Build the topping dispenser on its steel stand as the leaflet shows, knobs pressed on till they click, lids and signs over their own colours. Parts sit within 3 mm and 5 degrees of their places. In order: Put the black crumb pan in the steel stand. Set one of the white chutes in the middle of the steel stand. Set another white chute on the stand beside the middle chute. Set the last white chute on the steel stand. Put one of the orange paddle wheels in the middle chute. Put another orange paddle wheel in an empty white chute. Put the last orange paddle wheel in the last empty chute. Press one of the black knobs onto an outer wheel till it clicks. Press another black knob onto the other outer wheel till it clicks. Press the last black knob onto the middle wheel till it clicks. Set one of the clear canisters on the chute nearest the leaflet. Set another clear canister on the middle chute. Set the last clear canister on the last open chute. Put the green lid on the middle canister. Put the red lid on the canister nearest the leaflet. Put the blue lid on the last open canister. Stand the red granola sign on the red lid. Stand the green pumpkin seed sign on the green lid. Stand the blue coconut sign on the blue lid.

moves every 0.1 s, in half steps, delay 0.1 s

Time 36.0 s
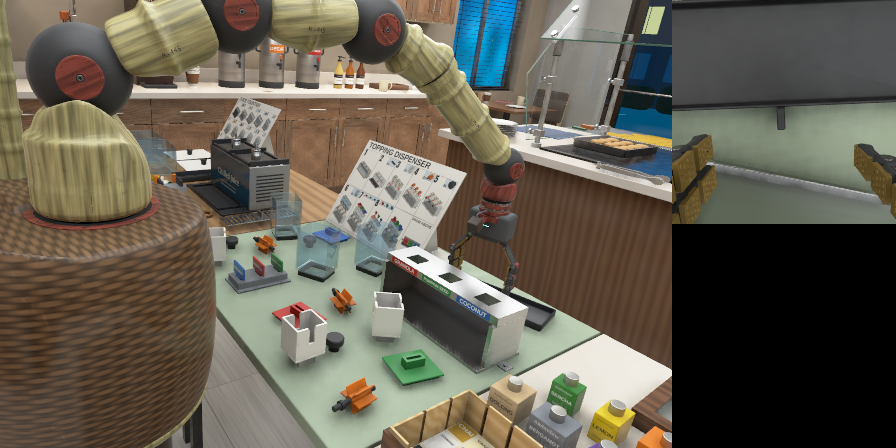C521 R590628496500600500574500433112e510497462

hold
hold
hold
hold
R499516503500500500460
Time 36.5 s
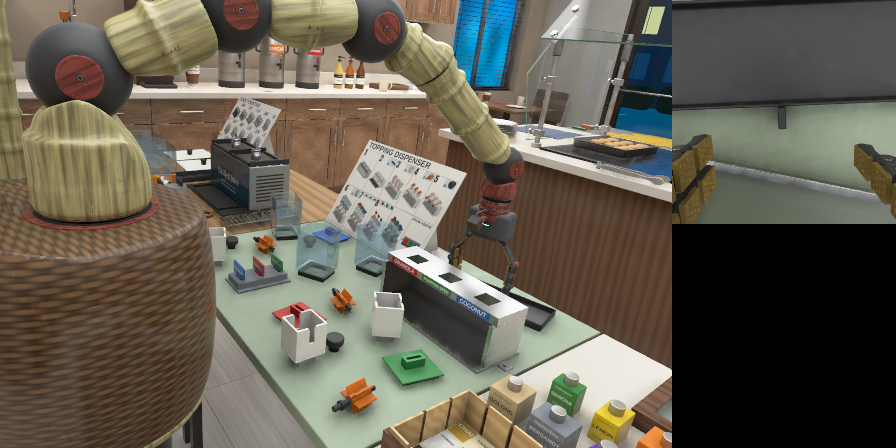C521 R590628496500600500574500433112e510496462

R501536504502500499460
R498552504501500502460
R499548503
R501534504
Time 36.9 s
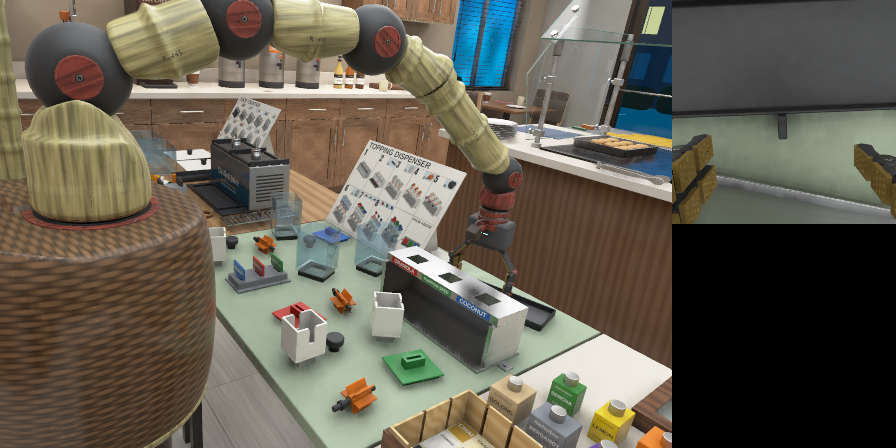C521 R591634497500600500574500433111e511503463

R502518506501500497460
R502502506501500497460
R496498501501500497460
R497496499502500499460
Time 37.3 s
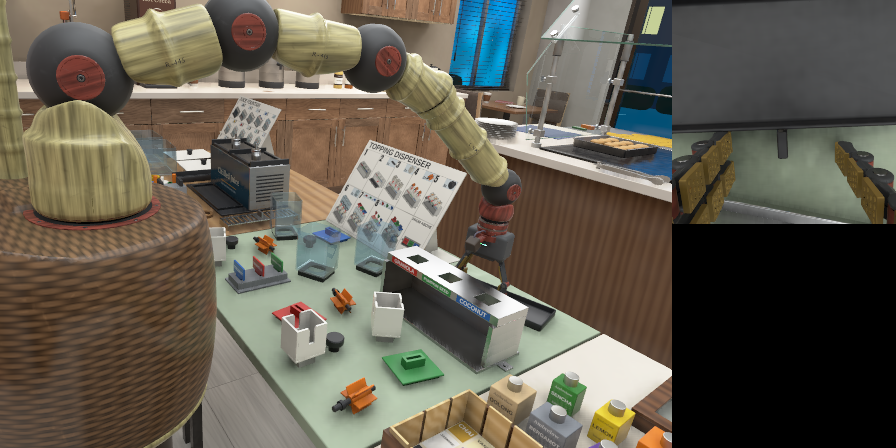C521 R591640498499600500574500433080e512508463

R497494499500500500464
hold
hold
hold
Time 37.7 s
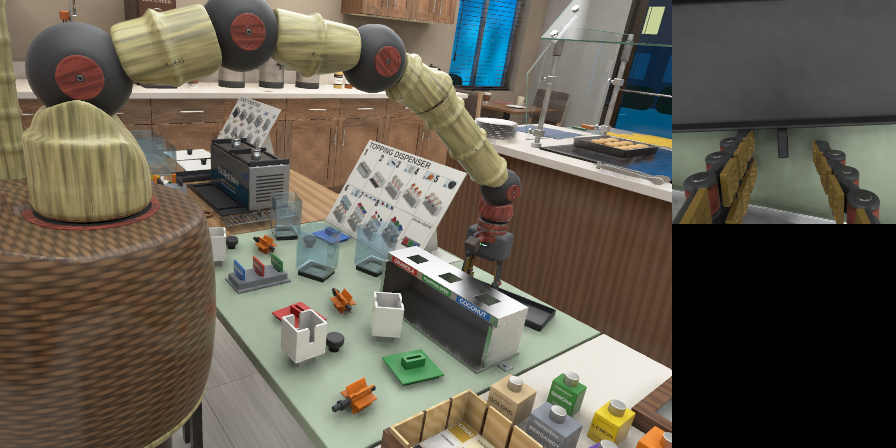C521 R591640498500600500574500433044e512508463

R497496499
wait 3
R497494499500500500465
hold
hold
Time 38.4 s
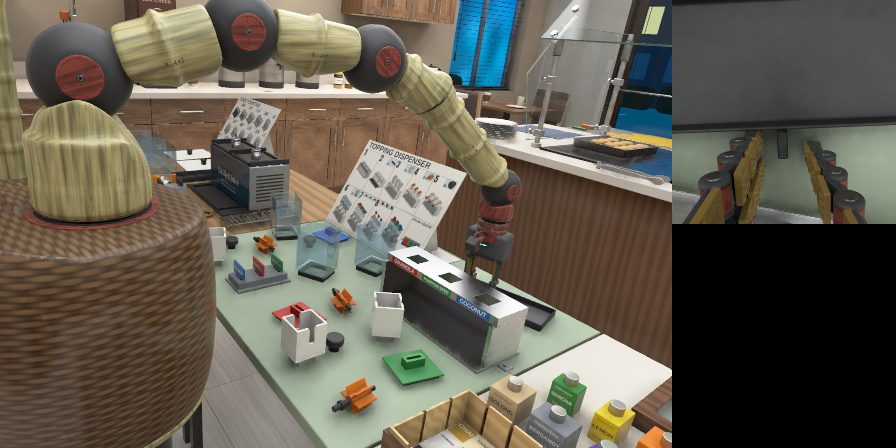C521 R591640498499600500574500433035e512508463

hold
hold
hold
hold
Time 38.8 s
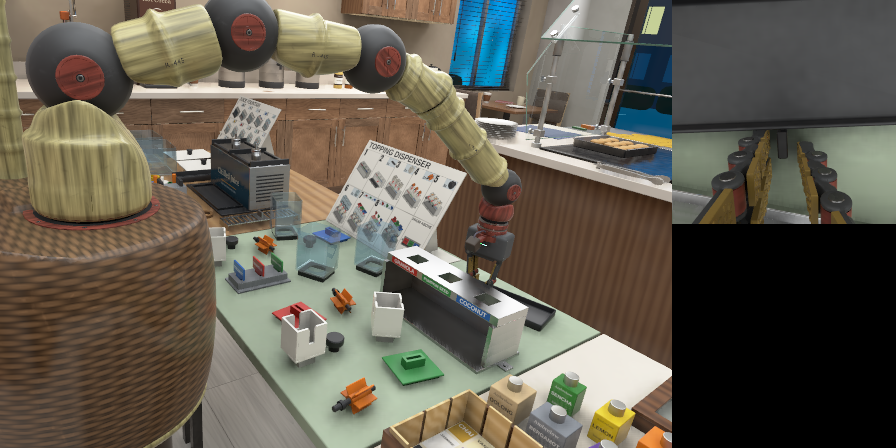C521 R591640498499600500574500433018e512508463

hold
hold
hold
R497482499
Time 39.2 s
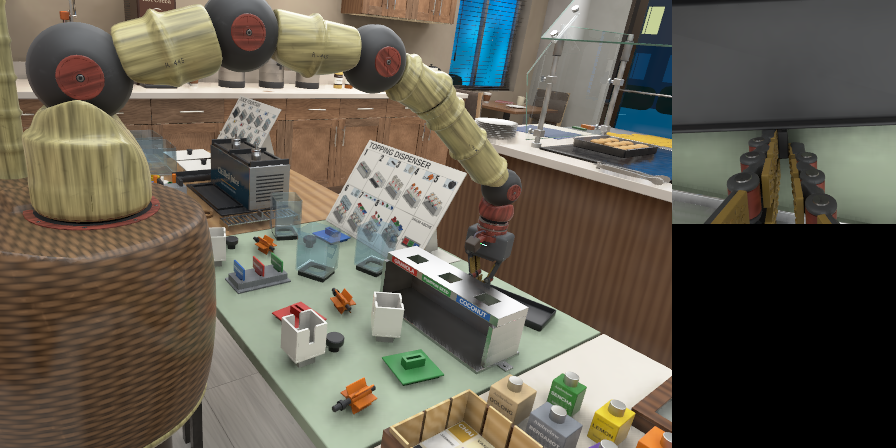C521 R591640498499600500574500433008e512508463

R496454501
R493416497
R485384493
R473368482498502501500
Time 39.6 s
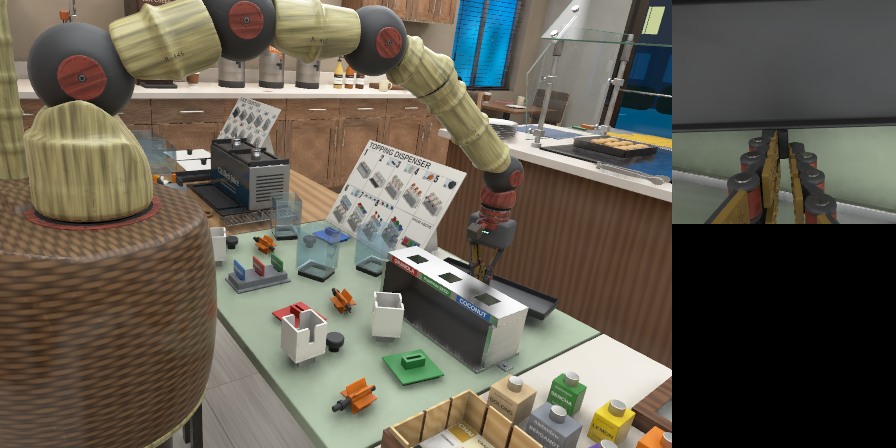C521 R591629498500600500574500433007e511501463

R460366474498506504500
R441382460496508508500
R421404445494510509500
R404434430492510510500
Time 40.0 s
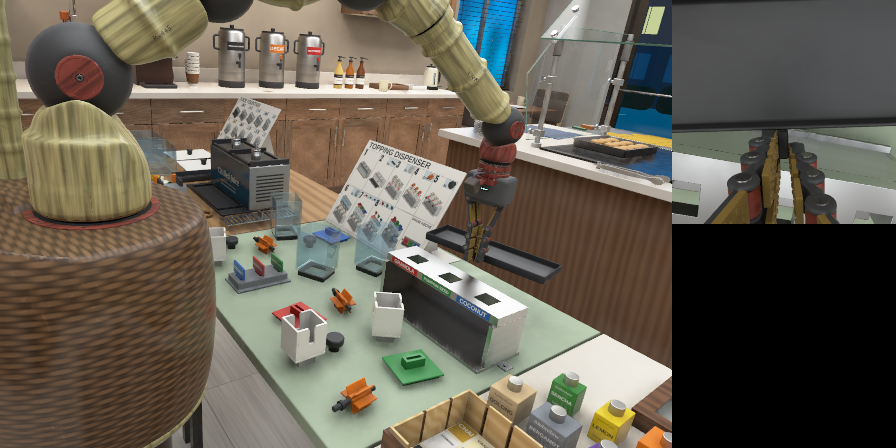C521 R582605492498600498572500430007e504477459

R391464422492512513500
R385486417492514513500
R383498418491514511500
R384500420491514511500
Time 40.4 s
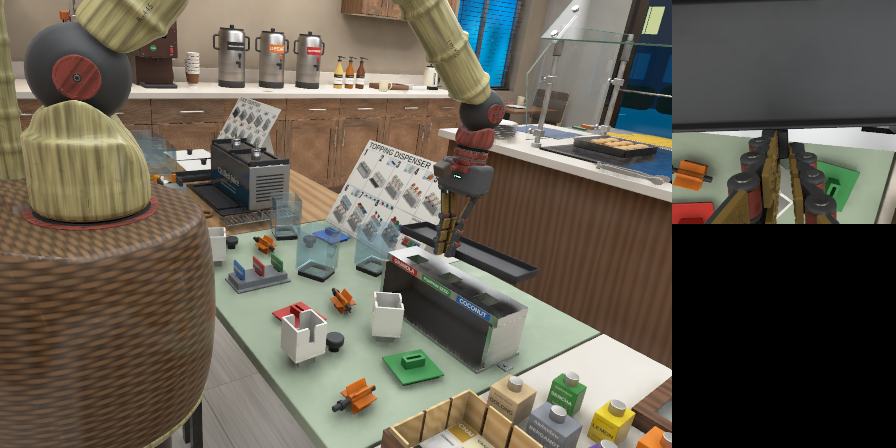C521 R561598476491599494565502424007e495459452

R383500418489514512500
R387504420489514512500
R396514426490512510500
R417528443493508507500
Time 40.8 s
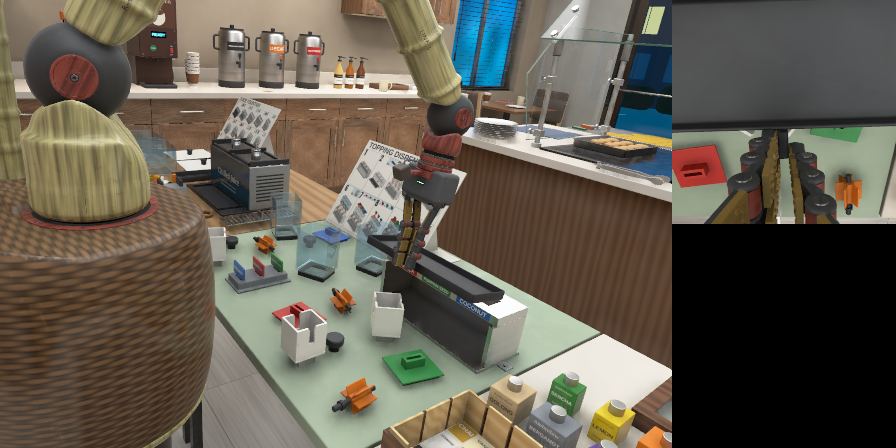C521 R541599462484598490559501419007e487450446

R450538466496506505500
R478534486
R492518496498500501500
hold
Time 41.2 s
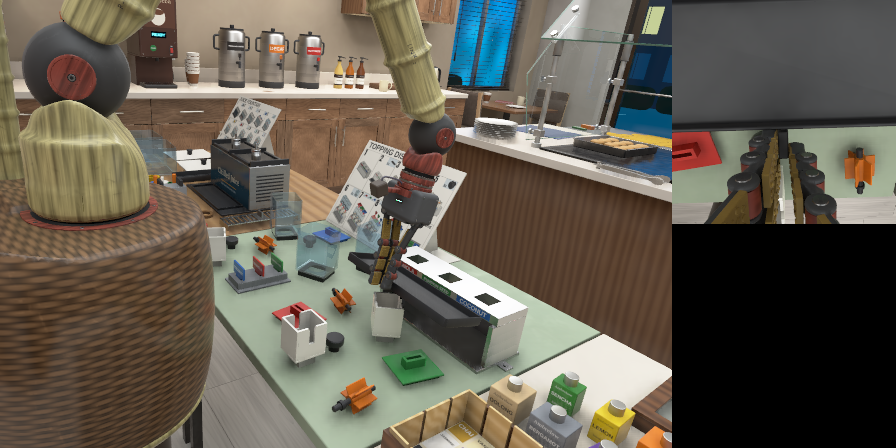C521 R530607454480597487555501416007e487451445

hold
hold
hold
hold
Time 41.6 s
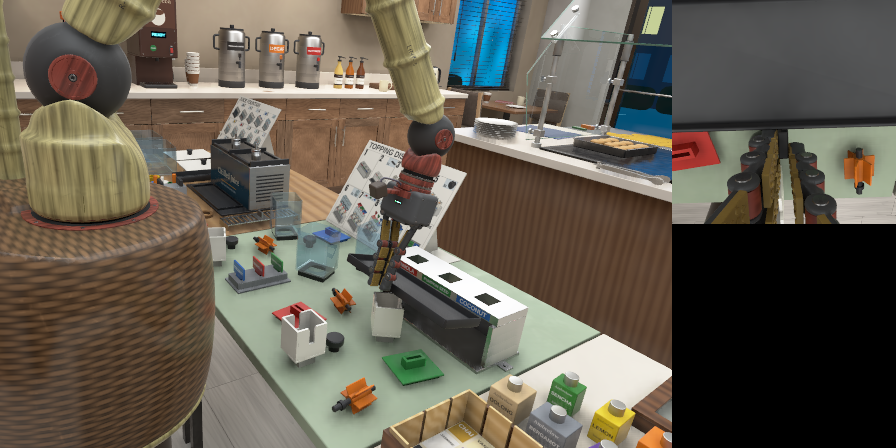C521 R529607454480597487555500417007e488451445

R500498500
R498498501
hold
hold
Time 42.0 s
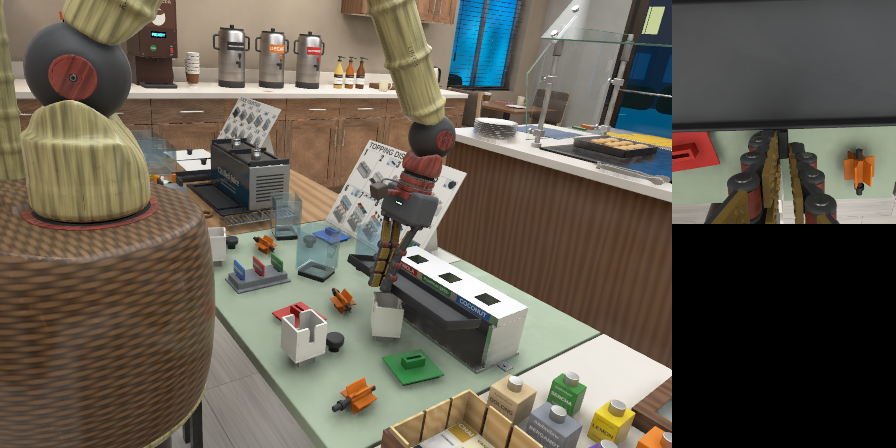C521 R530607454479597487555500417007e488452445

hold
R507494507496500508500
R519492514490500517500
R524494517488498521500
R519496514488498518500
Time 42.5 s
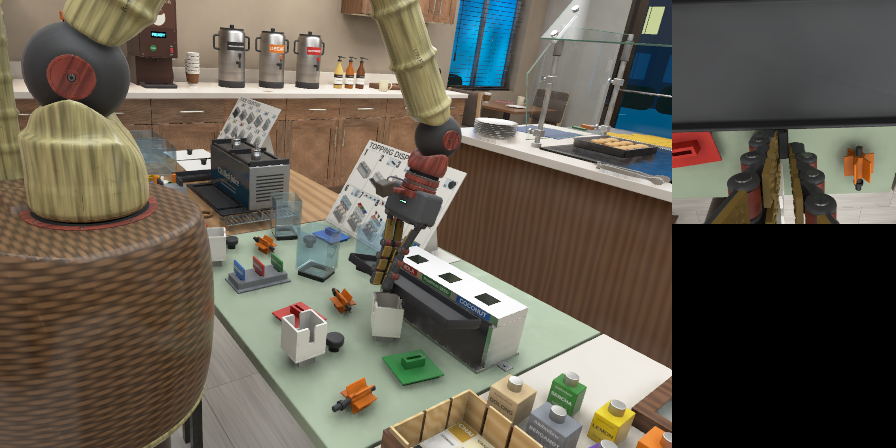C521 R530607455476596485555501417007e491455447

R507496507
R501494502498500501500
R494494499
hold
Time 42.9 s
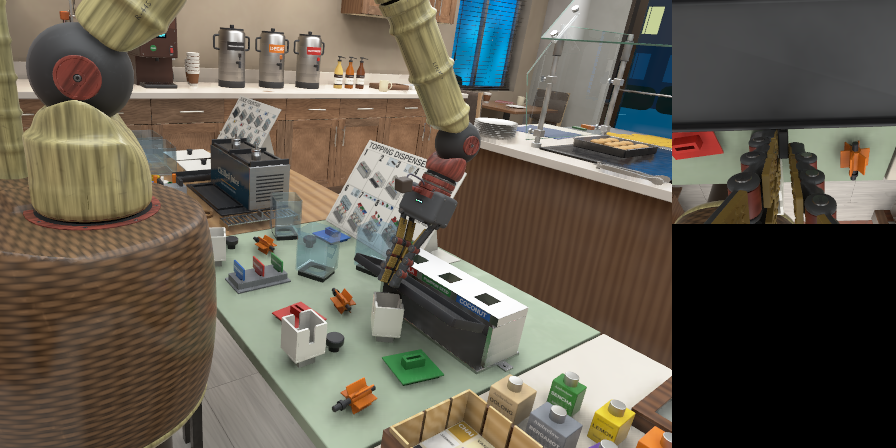C521 R534607457466592478556501417007e495460450

R498496501498500501500
R506498505495500506500
R515496511491500511500
R519494516490500514500
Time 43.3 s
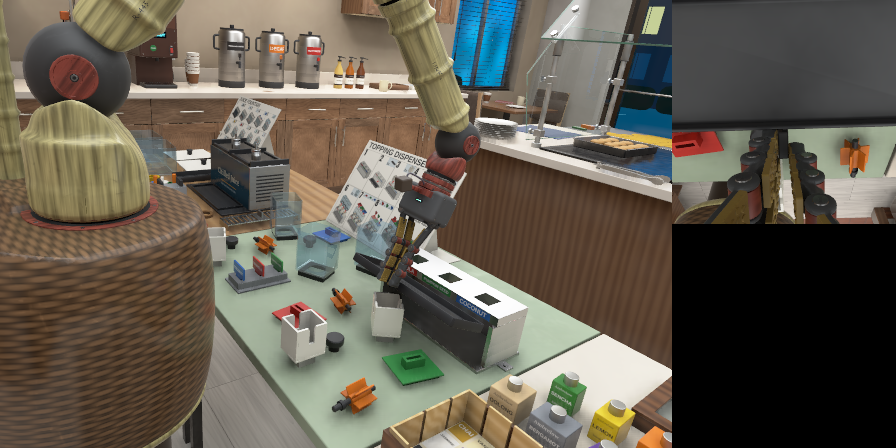C521 R534607457465591477556501417007e496462450

R520496515490500517500
R521502517490500514500
R528508520491500511500
R534518525
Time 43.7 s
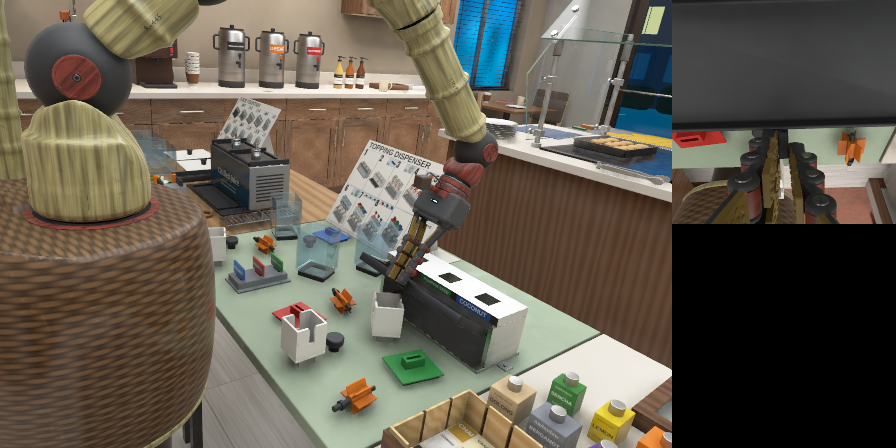C521 R539607461455584471556501417007e502472455

R538528527502498499500
R534536525511498485500
R528542520520500472500
R521542517524500461500
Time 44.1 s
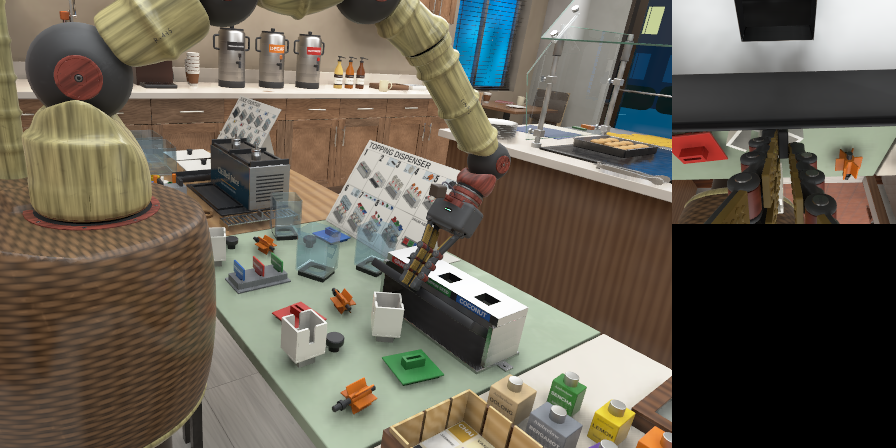C521 R547613466455584470556501417007e506482458

R517544515528500456500
R512548511528500459500
R505554504524502464500
R500558500520500469500
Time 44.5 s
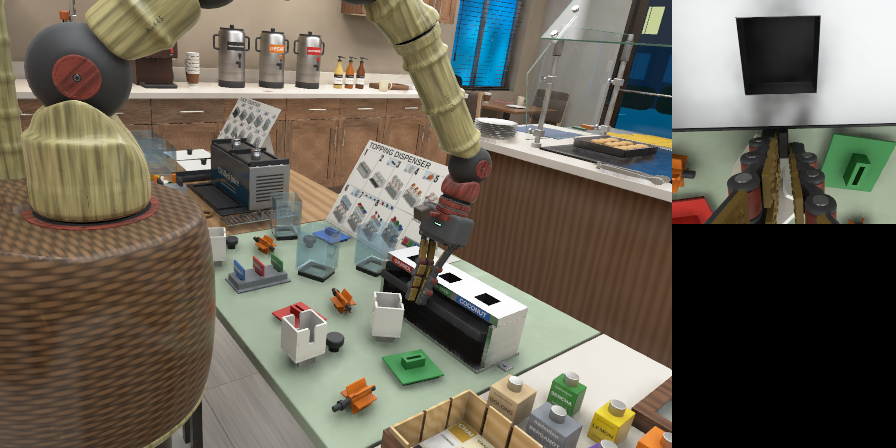C521 R551623469479597486556500417007e502475454

R497556499518500473500
R497546499514500478500
R496532498510500486500
R497514499506500491500
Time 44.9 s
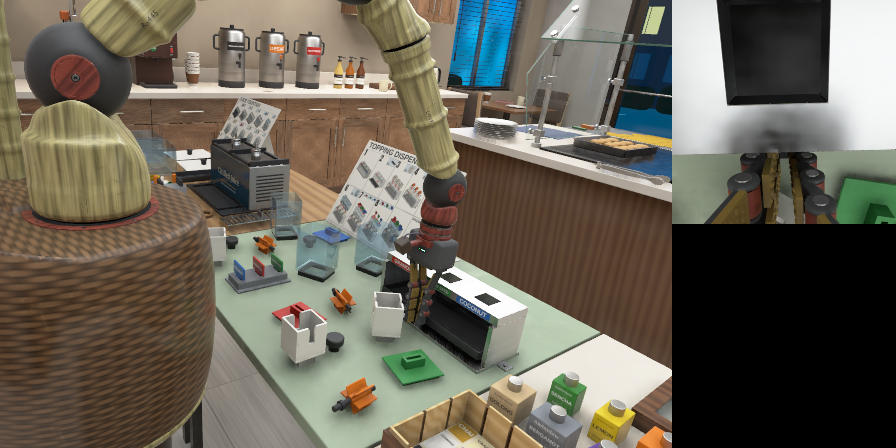C521 R552635469497600498556500417007e501476452

R497502499
hold
hold
hold
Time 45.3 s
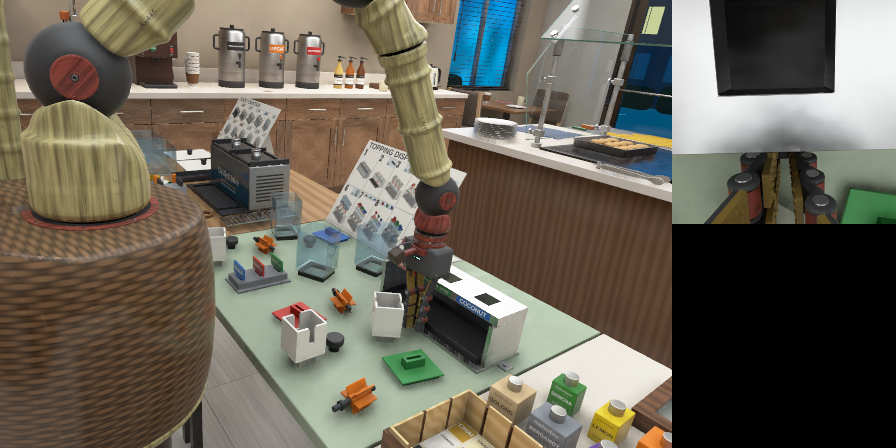C521 R552638469500600500556500417007e501477451

R501496502
R505496504
R506496505500500500500
R497496499
hold
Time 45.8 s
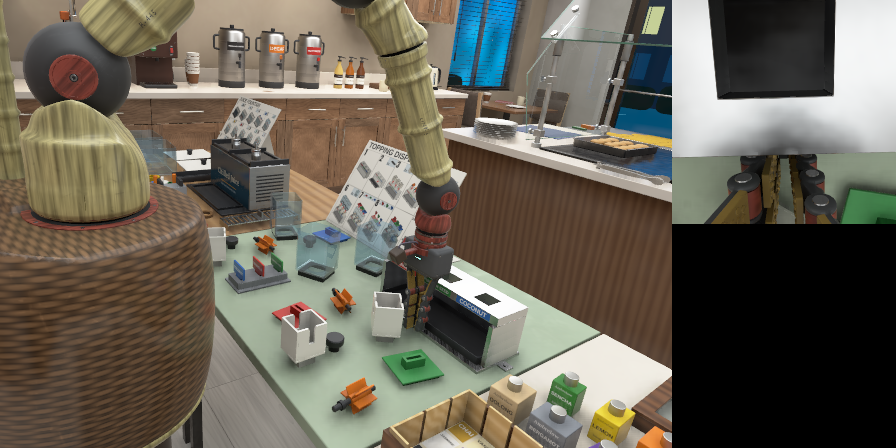C521 R552638469500600500556500417007e501477451

hold
hold
hold
hold
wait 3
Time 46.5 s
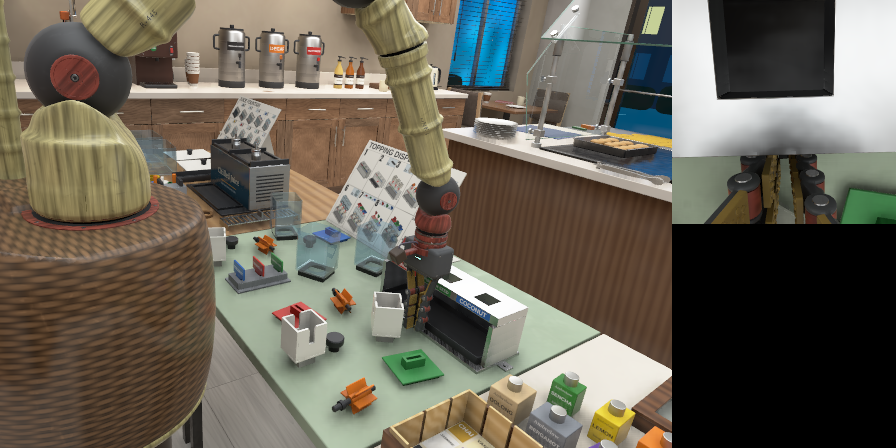C521 R552638469500600500556500417007e501477451

R497498499500500500540
R497498499500500500540
R497498499500500500540
R497498499500500500540
R497496499500500500540
R497496499500500500540
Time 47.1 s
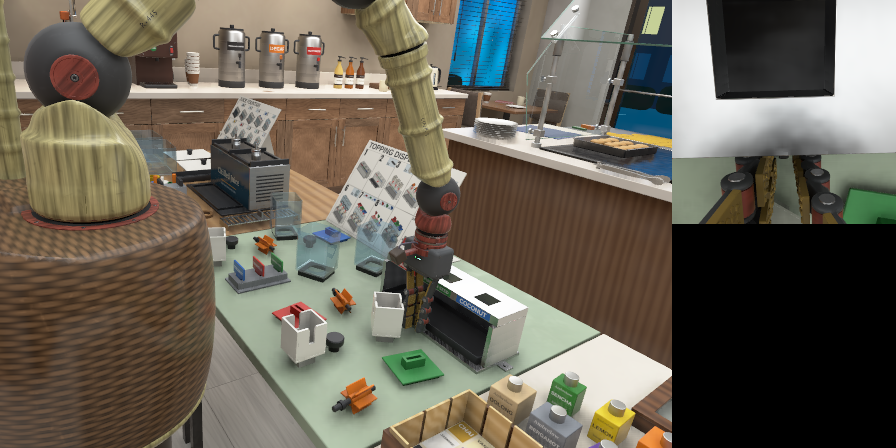C521 R552638469500600500556500417014e501477451

R497496499502500499540
R497496499501500497540
R497496499499500498540
R498496501500500500534
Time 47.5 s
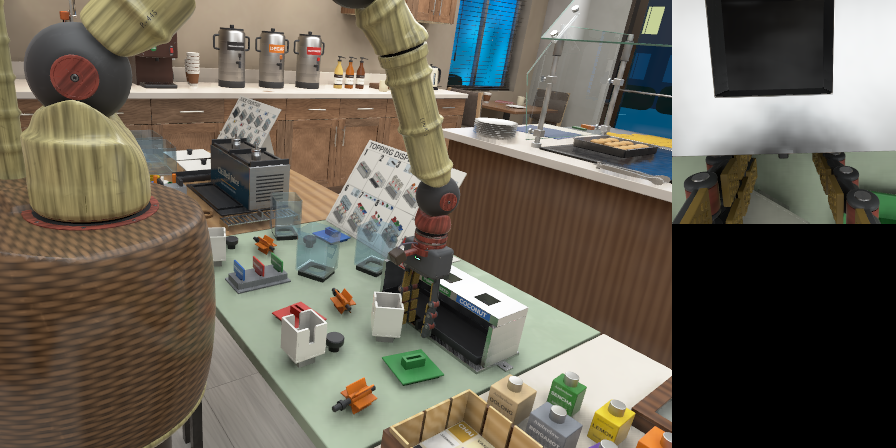C521 R552638469500600500556500417053e501477451

R498496501
hold
hold
hold
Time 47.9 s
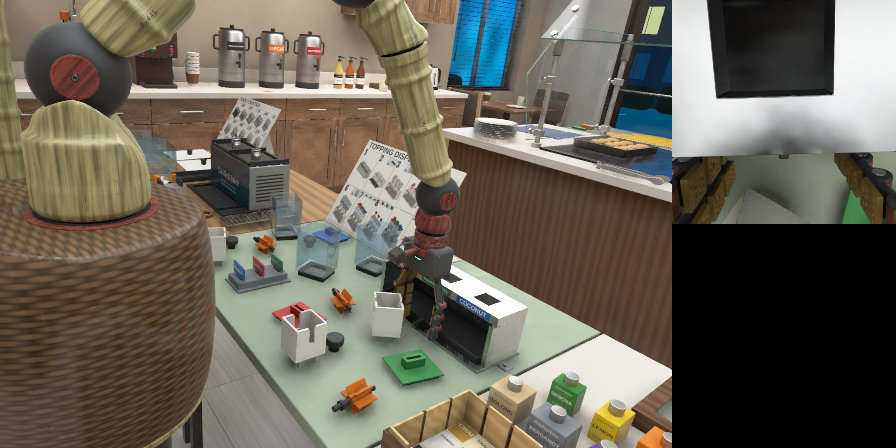C521 R552638469500600500556500417086e501477451

hold
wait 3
R497480499
R494454499500502500500
R482424495500518500500
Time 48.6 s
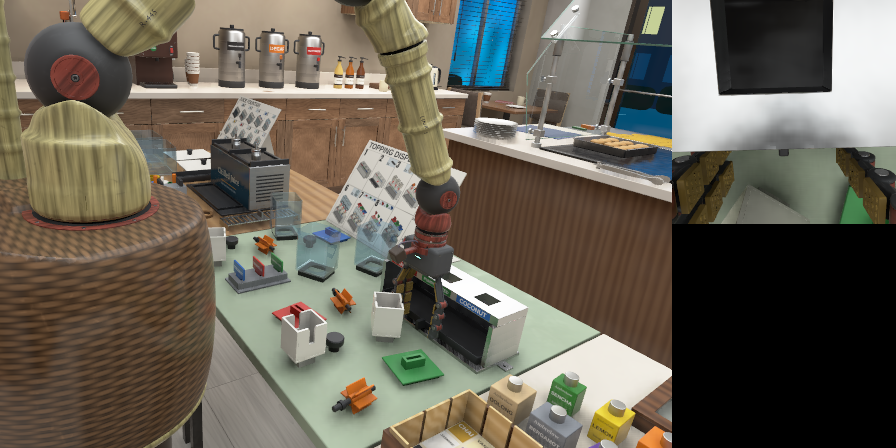C521 R552636469500600500556500417086e501476451

R455406487500542500500
R437408483500562500500
R430426480498570501500
R439450481498562501500
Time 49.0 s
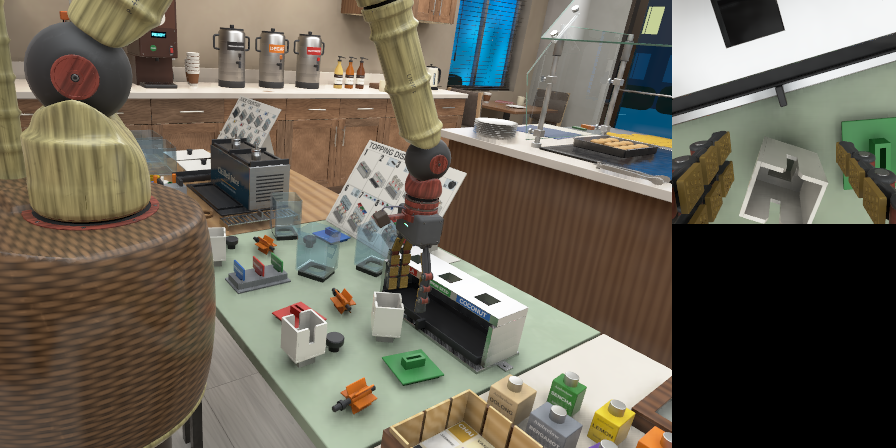C521 R543618466501600501527500404086e492460448

R455466487499548503500
R471480493499530503500
R485494496499514503500
R492502498
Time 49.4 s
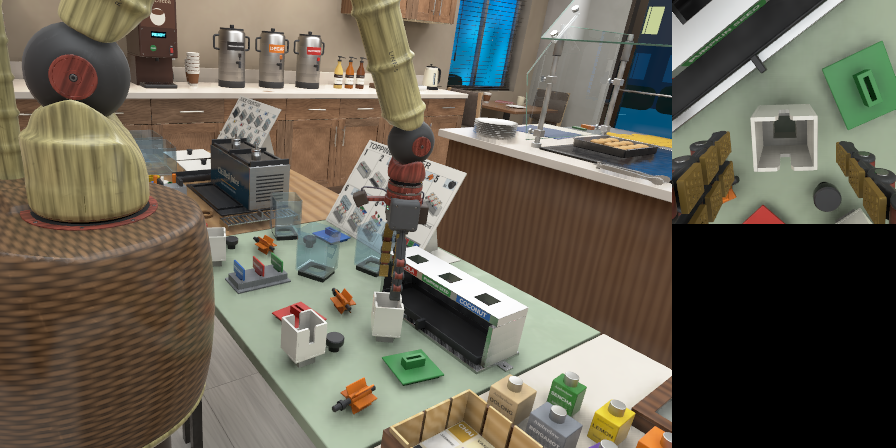C521 R535612464501600500498500400086e485452446

hold
hold
hold
hold
R499524498
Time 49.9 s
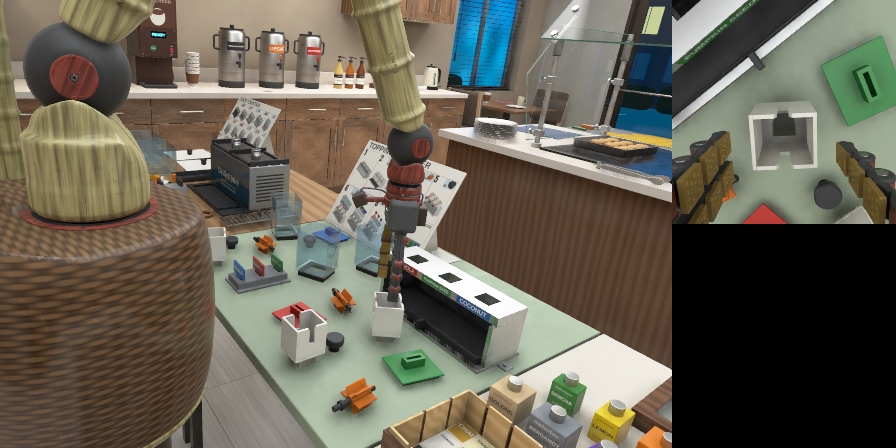C521 R535613464500600500497500400086e485452446

R499552498
R497566499
R501554502
R497530499
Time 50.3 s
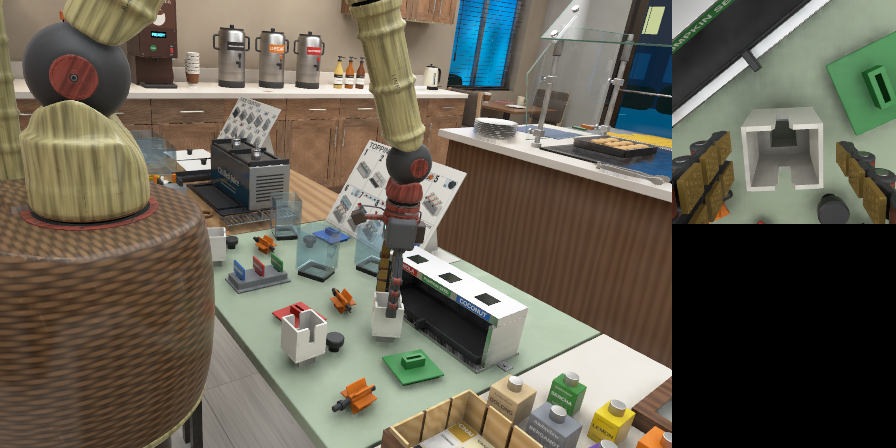C521 R535623464499600500497500400086e490459448

hold
hold
hold
R498498501500500500468
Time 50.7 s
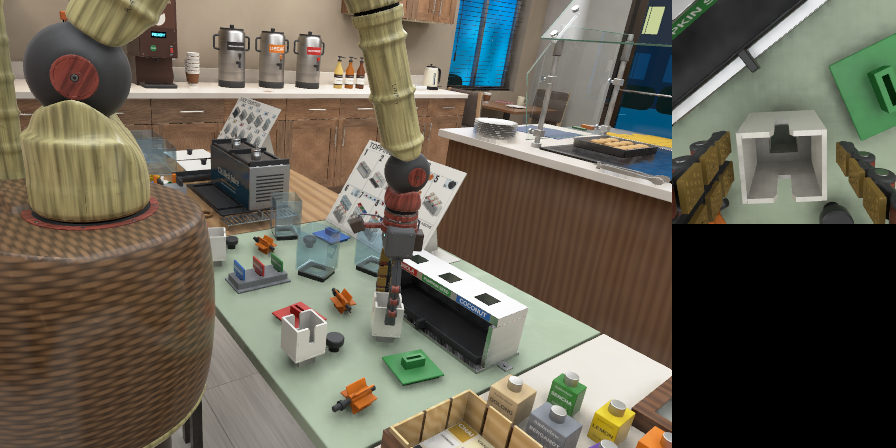C521 R535626464500600500497500400086e491462448

hold
hold
hold
hold
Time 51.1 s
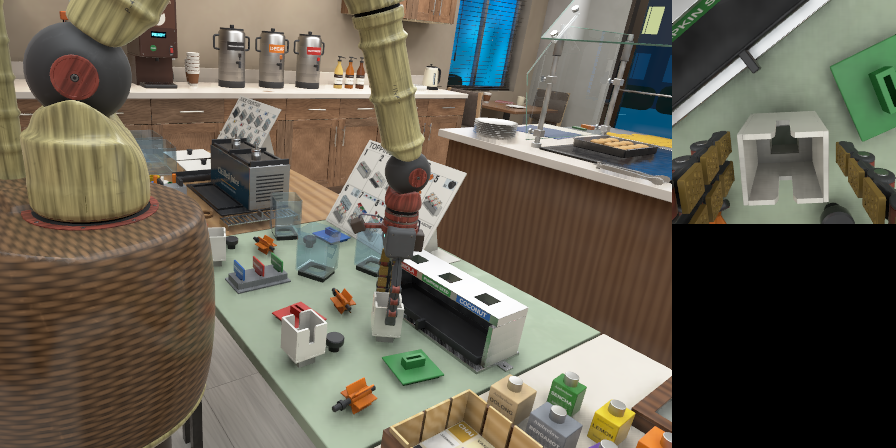C521 R535626464500600500497500400084e492462448

hold
hold
hold
hold
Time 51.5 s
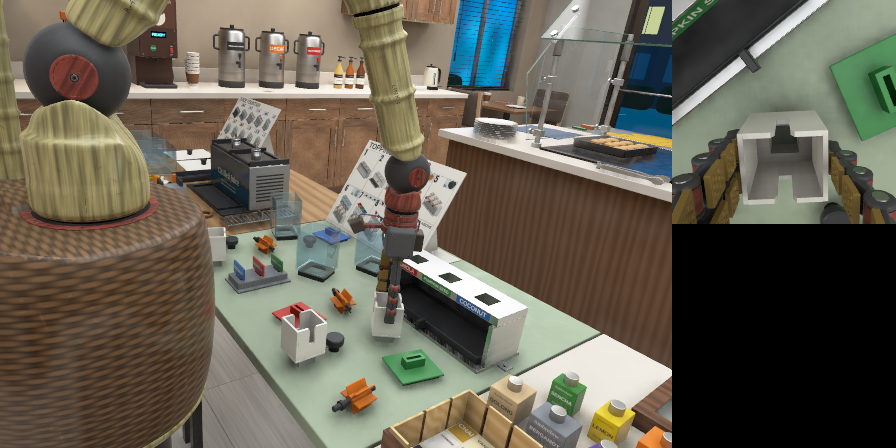C521 R535626464500600500497500400063e492462448

hold
R497492499
R500470500500498500500
R508442504500492500500
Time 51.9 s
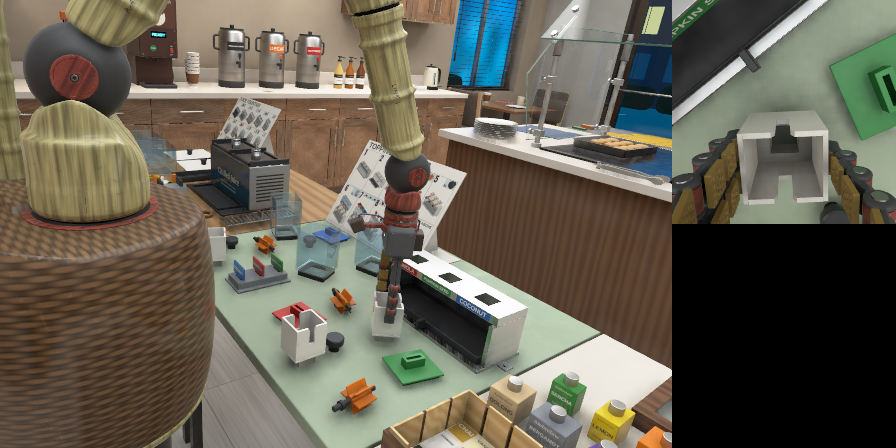C521 R535626464500600500497500400063e491462448

R530412511502476503500
R547396519503462508500
R569394526504450509500
R580402532505444511500
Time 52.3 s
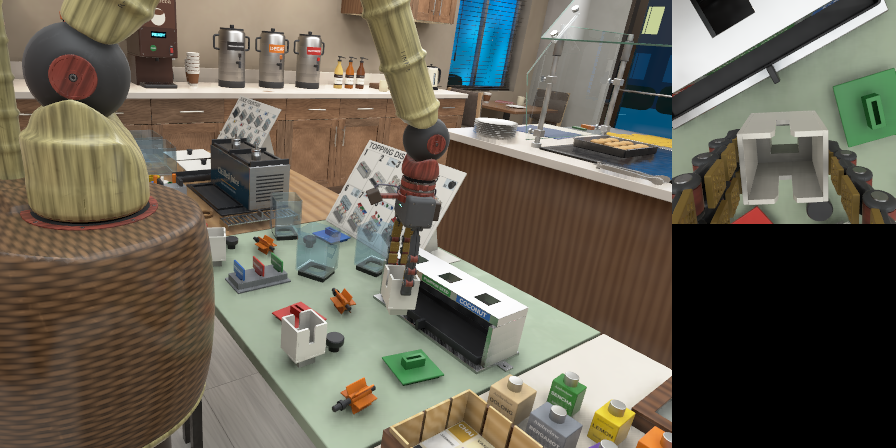C521 R542608467497600501516502401063e487453446

R592416539505446511500
R595430544506454508500
R587456545503468505500
R573478542504480502500
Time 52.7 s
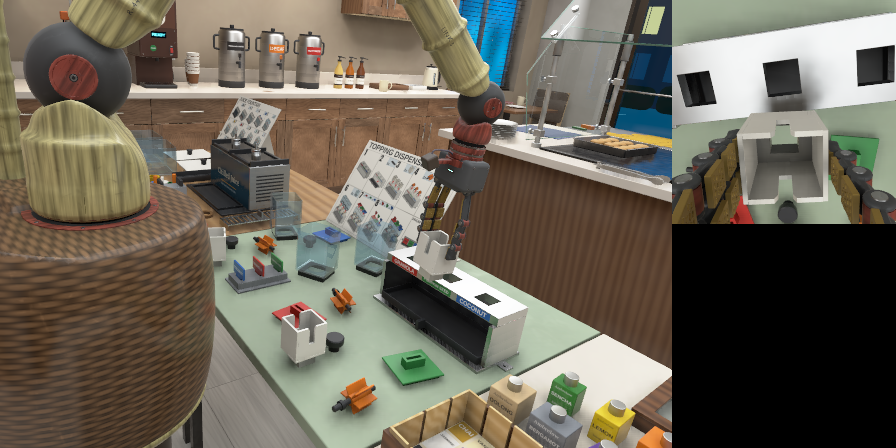C521 R561593475489599502549507413063e491453447

R546496532
R524504517
R506504505
hold
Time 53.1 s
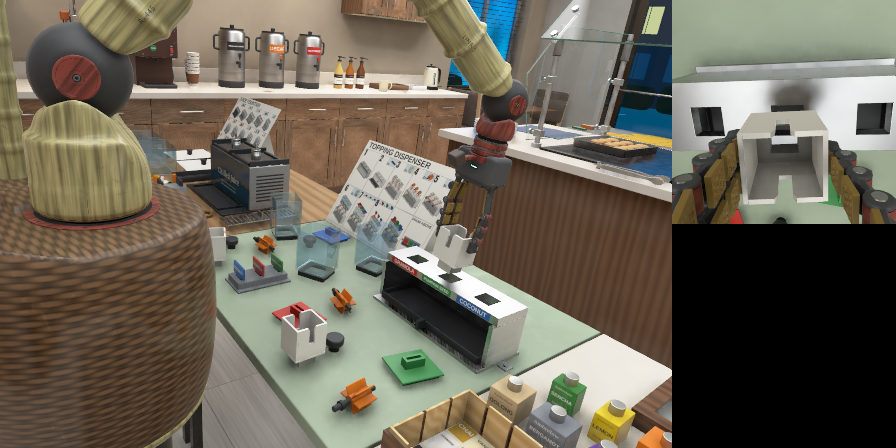C521 R570593480488599502554509416063e497460450

R497496499
hold
hold
R497502502
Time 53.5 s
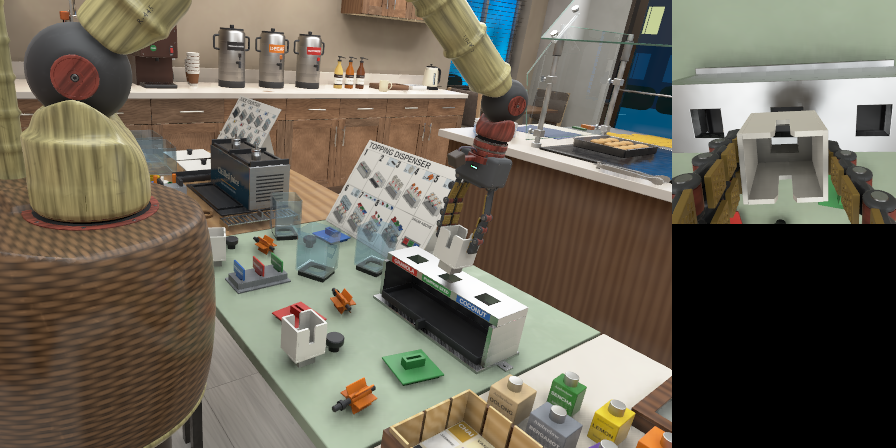C521 R570593480488599503554509416063e497461450

R497506502498498501500
R496508501
R497506499
R497506499
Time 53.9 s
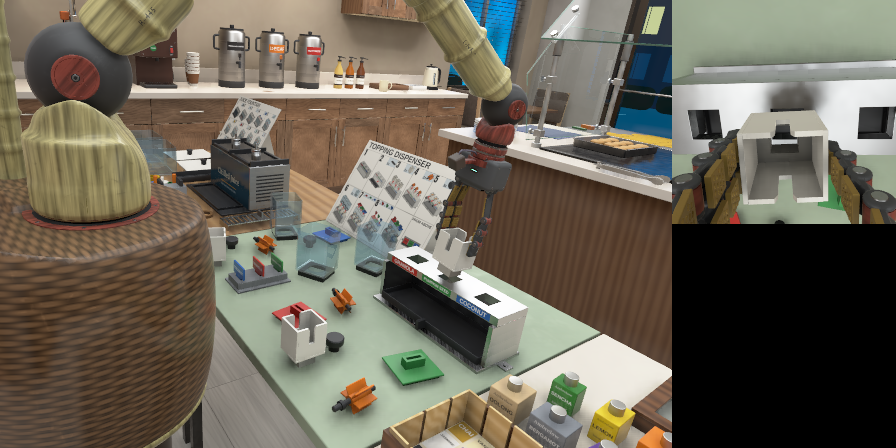C521 R570595480488599502555508417063e498462450

R500506500
R504506499
R506504498
R506504498
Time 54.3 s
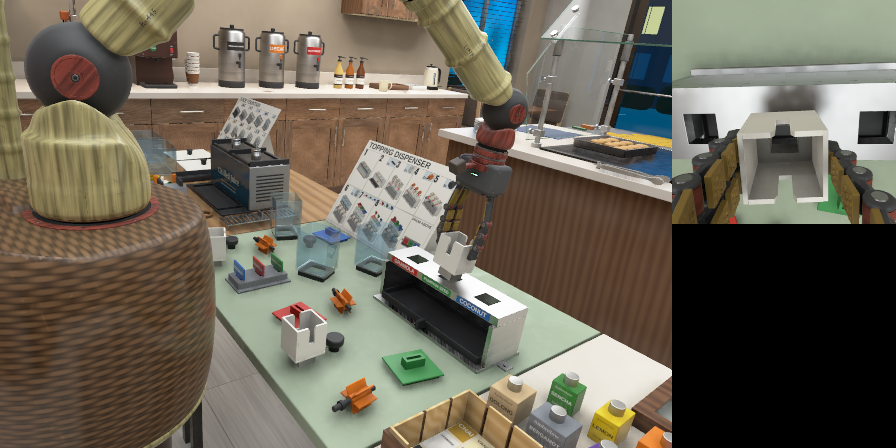C521 R571597480488599502555508417063e499464451

R502500499501500497500
R494500499498500494500
R491500501498500489500
R489502502498500489500
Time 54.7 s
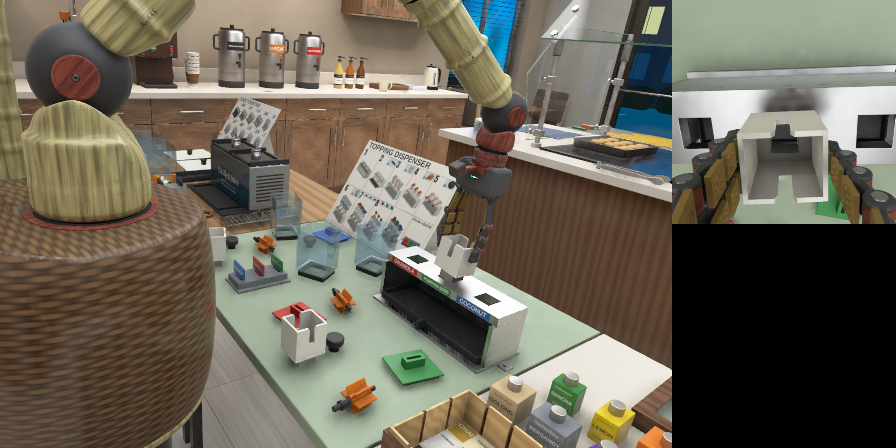C521 R571598480490599501555507417063e499464451

R489504502499500491500
R493504500498500494500
R493506500498500494500
R493508500498500494500
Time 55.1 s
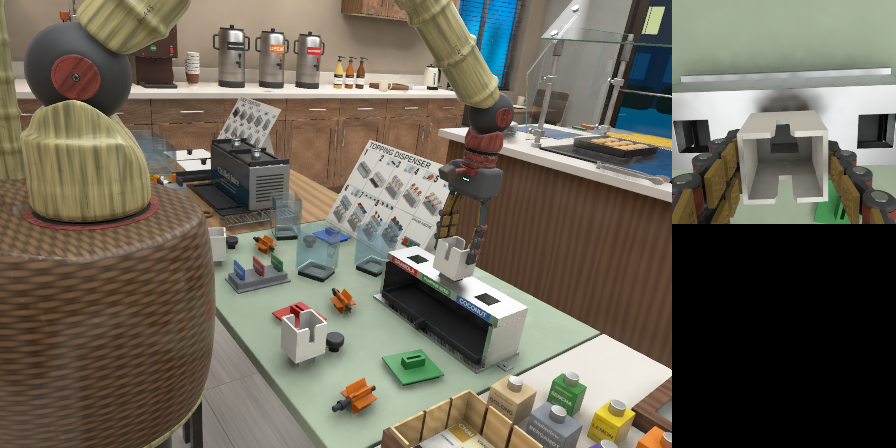C521 R570600480495600500555503417063e497462452

R493506500498500494500
R493504500499500496500
R493506500499500496500
R494508499
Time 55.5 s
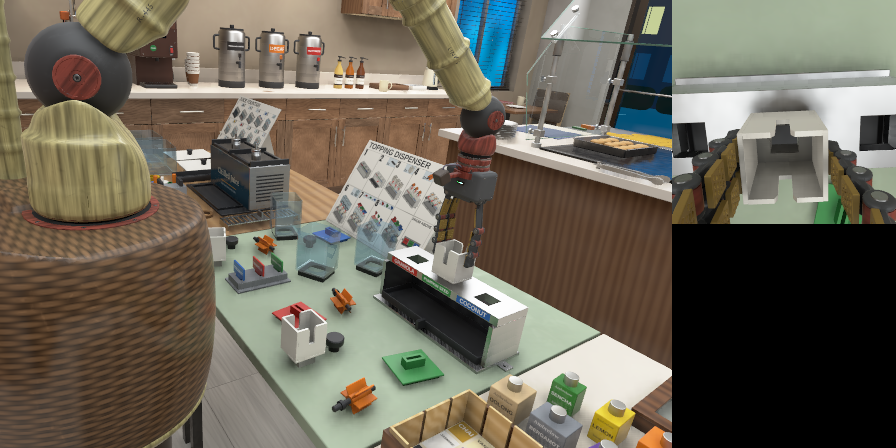C521 R569602481499600499555500416063e496462452

R496506501
hold
hold
R497500499500500500523
hold
